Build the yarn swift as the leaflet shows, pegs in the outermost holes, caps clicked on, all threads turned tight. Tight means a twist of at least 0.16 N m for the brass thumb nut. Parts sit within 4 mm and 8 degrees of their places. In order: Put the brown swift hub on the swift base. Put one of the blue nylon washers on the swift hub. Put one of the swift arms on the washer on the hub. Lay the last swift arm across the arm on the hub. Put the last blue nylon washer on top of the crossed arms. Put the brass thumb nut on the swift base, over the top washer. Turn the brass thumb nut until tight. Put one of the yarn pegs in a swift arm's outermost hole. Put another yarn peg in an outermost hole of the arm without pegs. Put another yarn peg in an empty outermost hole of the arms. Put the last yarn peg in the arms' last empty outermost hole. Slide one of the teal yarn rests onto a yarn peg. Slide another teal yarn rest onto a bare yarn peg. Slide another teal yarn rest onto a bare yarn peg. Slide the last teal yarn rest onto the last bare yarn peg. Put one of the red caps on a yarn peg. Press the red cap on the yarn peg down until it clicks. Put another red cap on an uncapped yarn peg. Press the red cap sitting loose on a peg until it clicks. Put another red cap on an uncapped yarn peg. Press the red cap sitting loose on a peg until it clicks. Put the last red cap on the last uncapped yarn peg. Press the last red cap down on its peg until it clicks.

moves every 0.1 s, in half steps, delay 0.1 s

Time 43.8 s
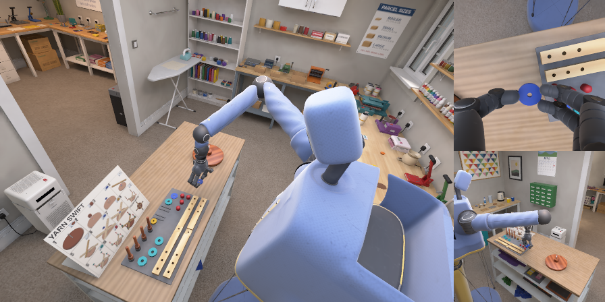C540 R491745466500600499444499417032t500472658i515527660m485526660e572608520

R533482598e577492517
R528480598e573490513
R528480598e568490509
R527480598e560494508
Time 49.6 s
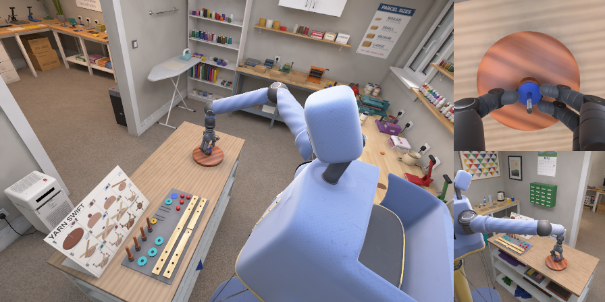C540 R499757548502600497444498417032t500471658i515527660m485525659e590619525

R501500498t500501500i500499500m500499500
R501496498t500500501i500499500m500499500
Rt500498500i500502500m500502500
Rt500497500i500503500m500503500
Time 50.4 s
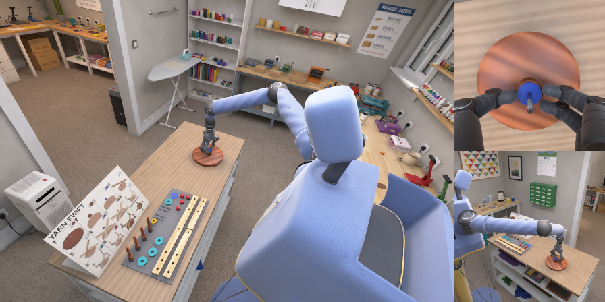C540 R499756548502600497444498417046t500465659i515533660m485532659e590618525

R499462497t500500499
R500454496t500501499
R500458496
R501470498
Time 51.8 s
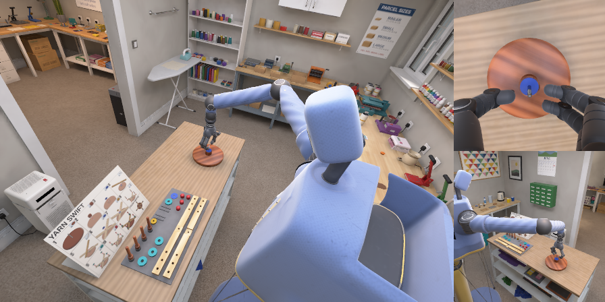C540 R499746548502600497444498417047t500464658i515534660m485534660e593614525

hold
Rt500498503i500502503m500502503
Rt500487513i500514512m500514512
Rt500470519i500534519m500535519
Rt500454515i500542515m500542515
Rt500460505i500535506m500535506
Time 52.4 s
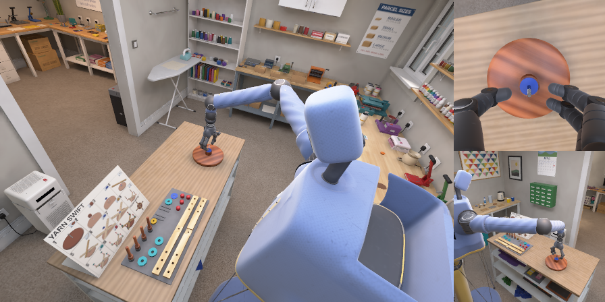C540 R499746548502600497444498417078t500450672i515550673m485550673e593614525

hold
Rt500489498i500512498m500512498
Rt500496499
hold
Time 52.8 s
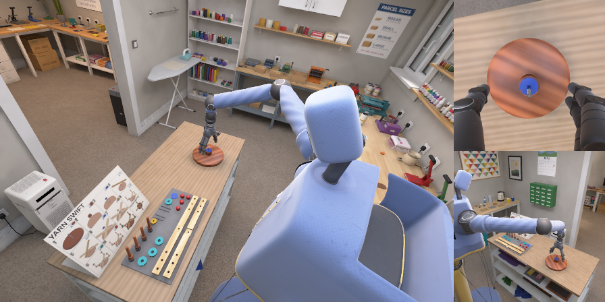C540 R499746548502600497444498417153t500410677i515586679m485586679e593614525

R502490496t500509500i500491500m500491500
R501476492t500512500i500488500m500488500
R502462475500496500500t500511500i500489500m500489500e507482499
R503456447500490500500t500509499i500490499m500490499e512476498
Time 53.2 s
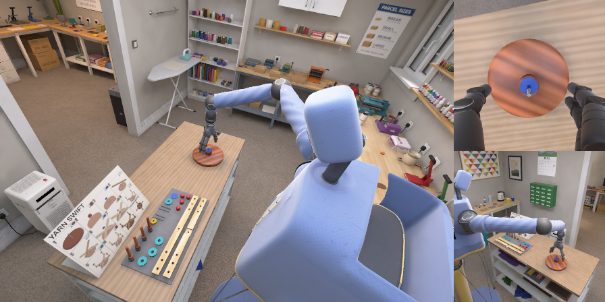C540 R499744547502600497444498417142t500417677i515581679m485581679e594613525

R503462419500482500500t500506499i500489499m500490499e512478498
R502474401500476500500t500506500i500489500m500489500
R503488393500472500500t500506500i500488500m500488500
R503498393497470501500t500507500i500487500m500488500
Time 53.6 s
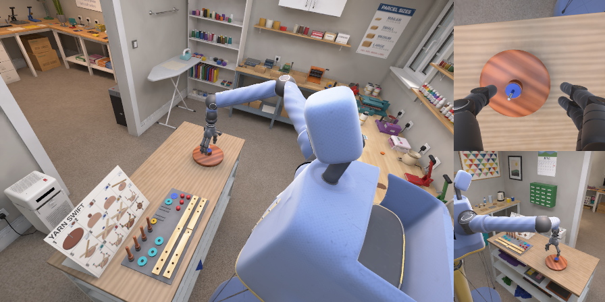C540 R500737532502600498454499411120t500426677i515568678m485568678e597607525

R503502393497468501500t500508500i500488500m500488500e492498499
R501502392497466501500t500509500i500488500m500488500
R500502392499466502500t500509500i500488500m500488500
R499504389499466502500t500509500i500488500m500488500
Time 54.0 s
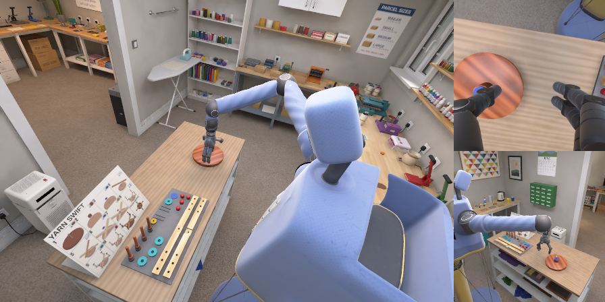C540 R501737509501600498477498403096t500435677i515553678m485553678e596606525

R496502390498464499500t500509500i500488500m500488500e467498497
R494502394498464499500t500510500i500488500m500488500e457498495
R493502393497464501500t500510500i500489500m500488500e453502493
R492502395499464502500t500512500i500495500m500495500e451502493
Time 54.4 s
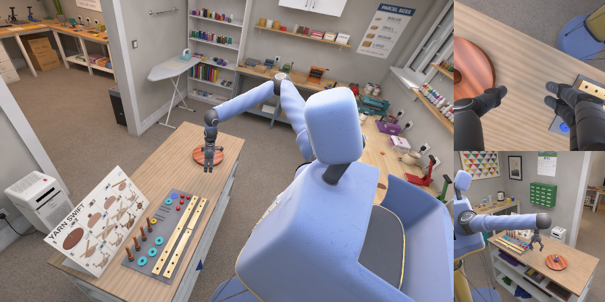C540 R501738483502600498508498400066t500449677i515537678m485537678e586605523

R489502396499464502500t500512500i500496500m500496500e444502490
R487502395499464502500t500512500m500498500e433502483
R487502397498464499500t500501500e428502481
R484502398498464499500t500501499i500497499m500496499e426506480
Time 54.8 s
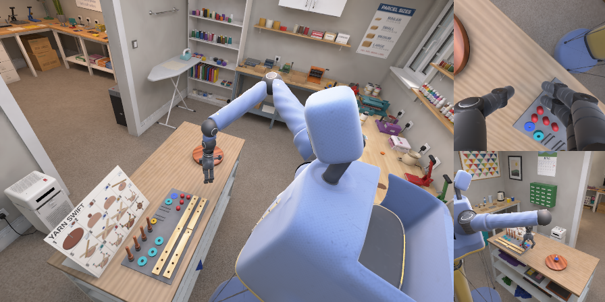C540 R499739463501600499531499405048t500461677i515532678m485532678e574605520

R482502397499464502500t500501500i500499500m500499500e425506477
R483504395499464502500t500506500i500498500m500498500e419508471
R479504394499464502500t500505500e411508463
R477502395500464500500t500503500i500501500m500501500
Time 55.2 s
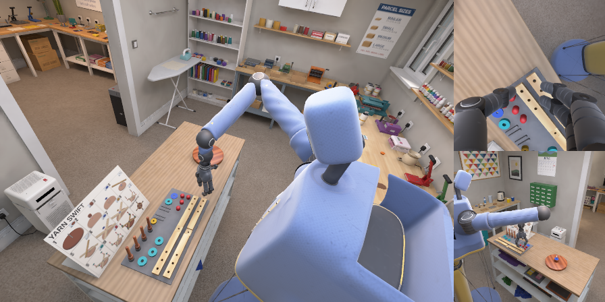C540 R495741438501600499559499419042t500465677i515530678m485530678e550605511

R475502394500464500500t500502500
R474504396499466502500t500501500
R472504395499466502500e412508446
R471502399500468500500e410504436
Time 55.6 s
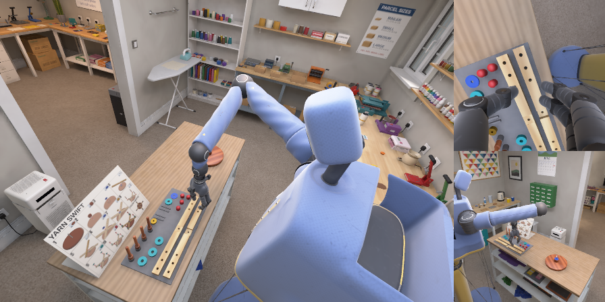C540 R490742418500600500577500436041t500467677i515531678m485531678e533607502

R469504398500468500500e413510433
R469508398499470502500e421516435
R470512405499474502500e430518438
R474516416500478500500e438522442
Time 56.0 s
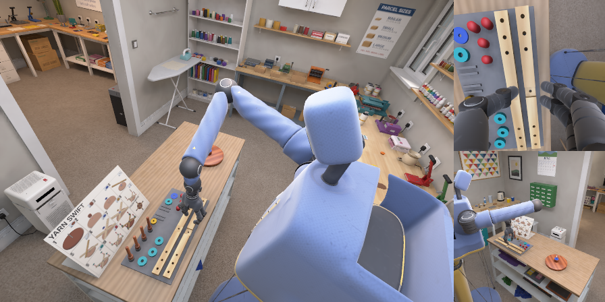C540 R484743396500600500590500456041t500467677i515531678m485531678e513608485

R479522431500482500500e447526445
R486528446e462532460
R491530464e477530477
R497528481
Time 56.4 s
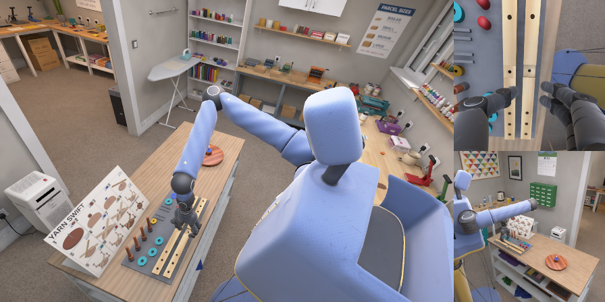C540 R479750380500600500595500468041t500467677i515531678m485531678e499615471

R497520492
R500514496
R500504496500498500500
hold
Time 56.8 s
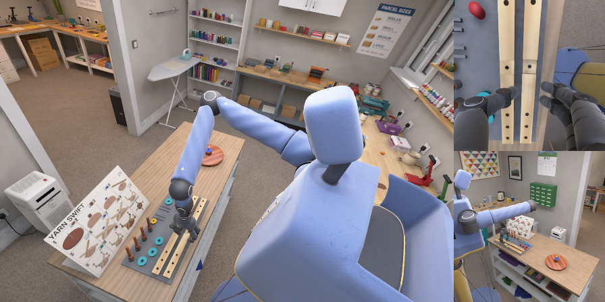C540 R478754379500600500595500468041t500467677i515531678m485531678e498618470

hold
R501498498
hold
hold
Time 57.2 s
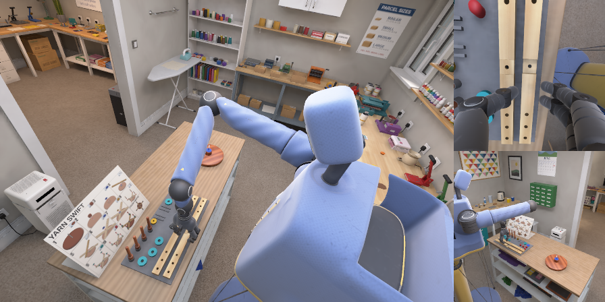C540 R478754378500600500595500468041t500467677i515531678m485531678e498618470

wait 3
R501500498
hold
hold
R500500496
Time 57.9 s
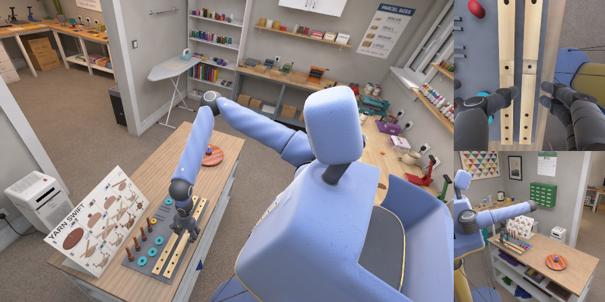C540 R479754379500600500595500468041t500467677i515531678m485531678e498618470

hold
hold
hold
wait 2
R501508498
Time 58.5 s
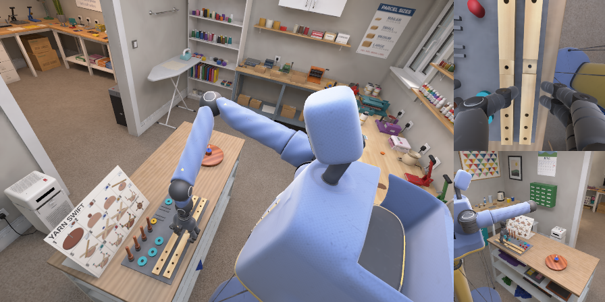C540 R478754378500600500595500468041t500467677i515531678m485531678e498618470

R503520497
R504530495
R503534497
R502526496
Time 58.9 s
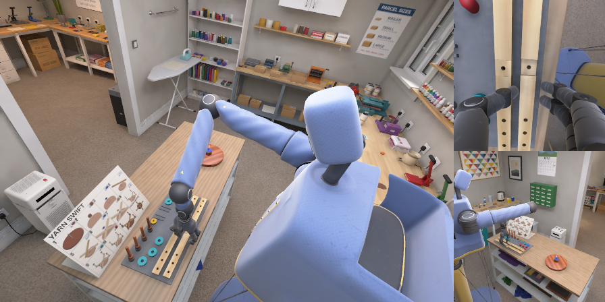C540 R479761378501600500595500468041t500467677i515531678m485531678e498623469

R502514496
R507508494
R510504496
R508502497
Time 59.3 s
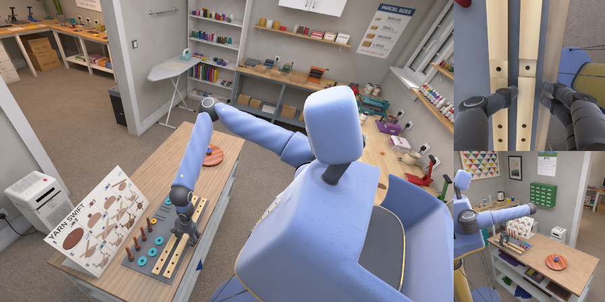C540 R480763378500600500595500468042t500466677i515531678m485531678e498625469

hold
R502500496500502500500
Rt500502500
R502498496500500500500
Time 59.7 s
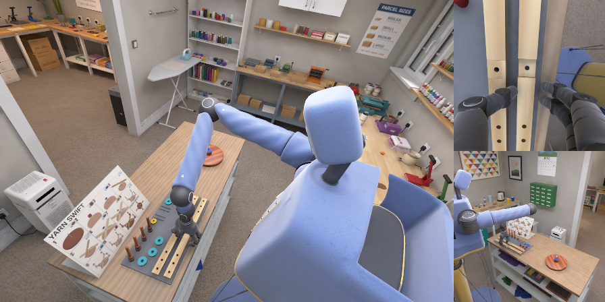C540 R480763378500600500595500468042t500466677i515531678m485531678e498626469

hold
Rt500502500
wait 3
Rt500502499
hold
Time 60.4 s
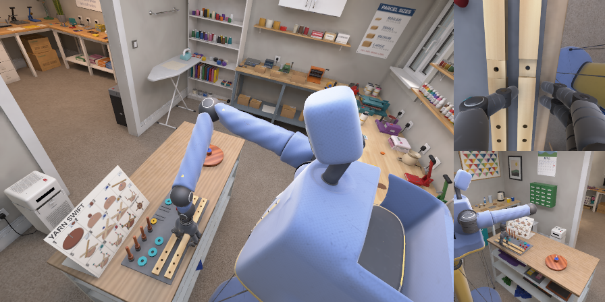C540 R480763378500600500595500468041t500468677i515531678m485531678e498626469

hold
hold
hold
Rt500501500
Rt500499500
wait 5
R496500494
R492502492500498500500
R494506493
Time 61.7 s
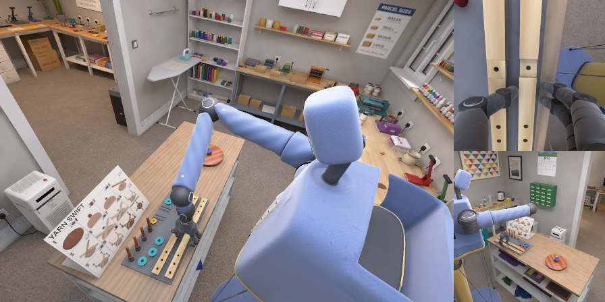C540 R480764377500600500595500468041t500468676i515531678m485531678e497626469

R498508495t500503500i500496500m500496500
R497504497t500504500m500495500
R496500498i500496500
Rt500504500i500496500m500495500
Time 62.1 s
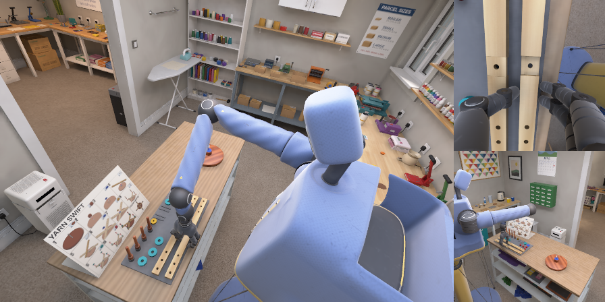C540 R479765377500600500595500469035t500471676i515528678m485528678e497627468

Ri500496500m500500501
Rt500499500i500499500m500499500
Rt500510497i500492498m500490497
Rt500522491i500483494m500481493
Rt500528488i500478492m500478491
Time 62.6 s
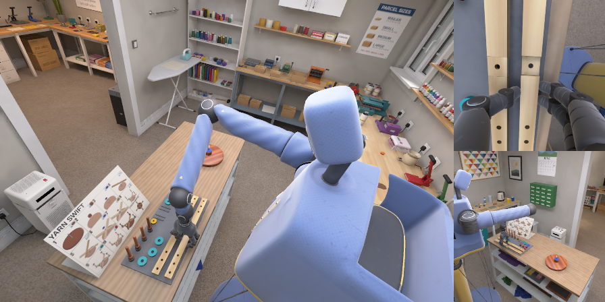C540 R479765377500600500595500469029t500474676i515525678m485525678e497627468

R501496498m500478492
R501484498t500528488i500478492m500477492
R501468498e503472503
R501448503m500477491e509456510
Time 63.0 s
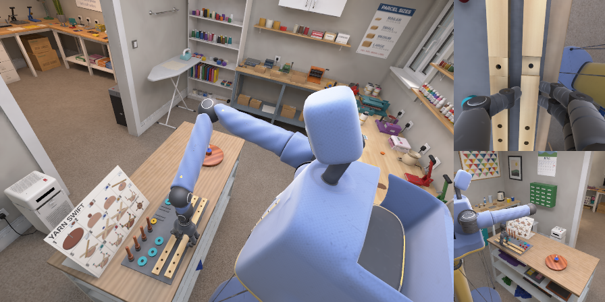C540 R479762377500600500595500469028t500475675i515525678m485525678e497624469

R502432512e516446518
R502428542500498500500
R508436570501496498500
R509450588501496498500
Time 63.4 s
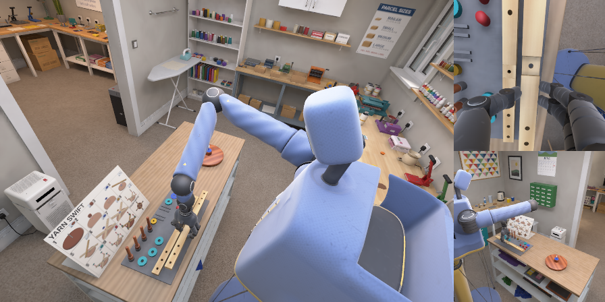C540 R480748386500600500595500470028t500475675i515525678m485525677e505612477

R508460594503496499500
R509468599503496499500e577462565
R509470599503496499500e580462562
R509472599503496499500e583470561
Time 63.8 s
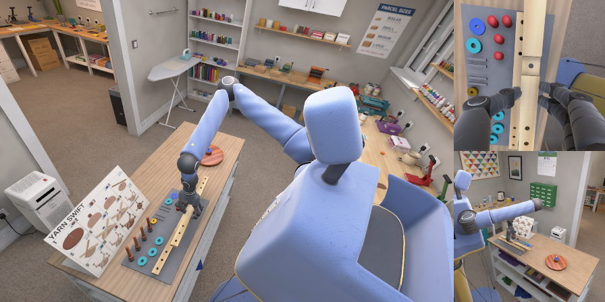C540 R481741406500600500596500473028t500475675i515525678m485525677e517605489

R510476602503496499500e585472557
R510478602503496499500
R510478602503494499500
R509478603503494499500
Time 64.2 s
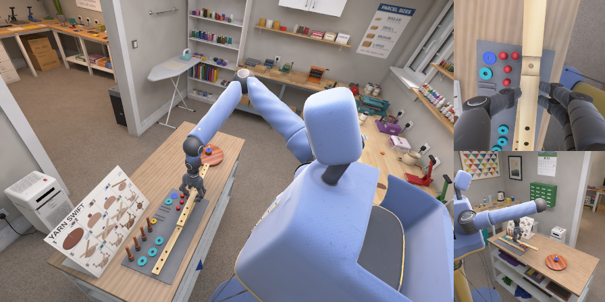C540 R482736428500600500597500476028t500475675i515525678m485525677e536599502

R509478603503496499500e578482537
R510480602503496499500e574480531
R508480601503496499500e571486527
R510482602503494499500e568488524
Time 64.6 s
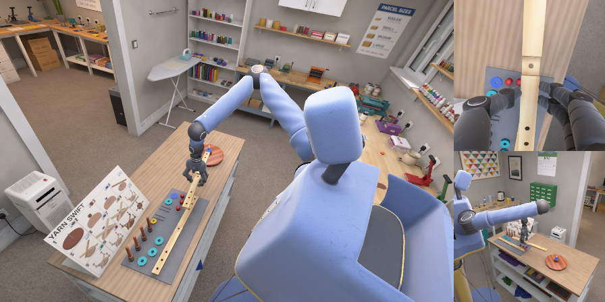C540 R484732455501600501598499480028t500475675i515525678m485525677e557594512

R510482602
R510484602503496499500
R510486602503494499500
R509486603e549492512
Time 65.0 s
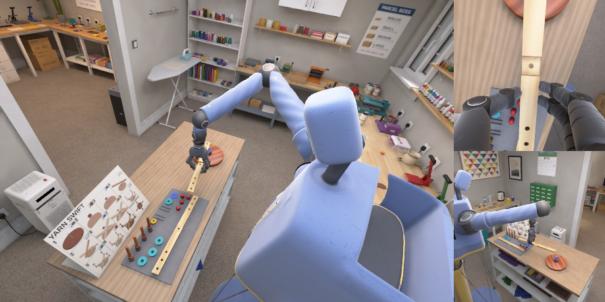C540 R486729478501600501599499485028t500475675i515525678m485525677e571592517

R510488602503496499500
R507488603503496499500e543520516
R509490603504496500500e548536520
R510494602504496502500e538526514
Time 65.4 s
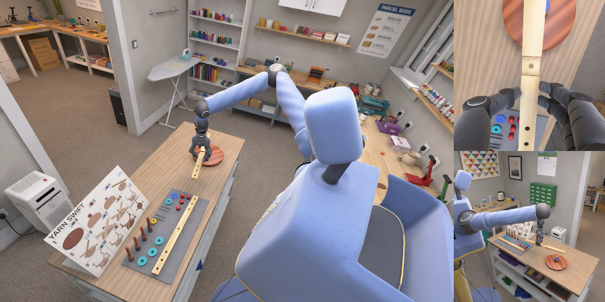C540 R487728499502600501599499487028t500475675i515525678m485525677e579593519

R510496595502496501500
R508500590503496499500
R506506580
R504514562
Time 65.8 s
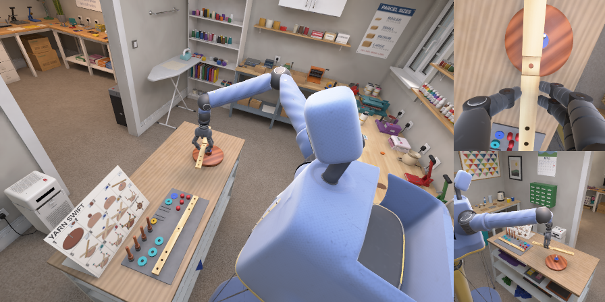C540 R489729522502600502600498490028t500475675i515525678m485525677e586597521

R504520547
R504524528502498501500
R502522512
R502512501
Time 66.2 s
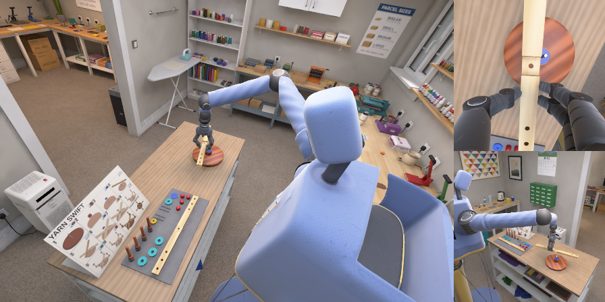C540 R490734530502600502600498491028t500475675i515525678m485525677e586601522

R502504496i500477491
R500500496e497518503
hold
R501496498502500501500
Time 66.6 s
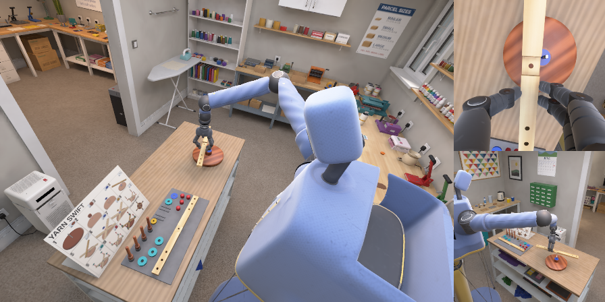C540 R490736530502600502600498491028t500475675i515525678m485525677e586603523

hold
hold
hold
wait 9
R505496498
